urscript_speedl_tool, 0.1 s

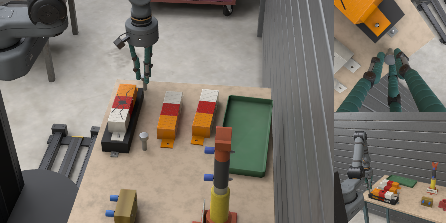R -95 1030 1496, 0 100 0, -99 0 13, 24. Base. Camera 1084, -1 62 79, 100 2 0

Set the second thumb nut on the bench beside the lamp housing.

speedl(in_tool([-0.002, -0.001, -0.005, 0.00, 0.03, 0.02]), a=5)
rq_move(164)
set_base([0.000, 0.000, 0.00])
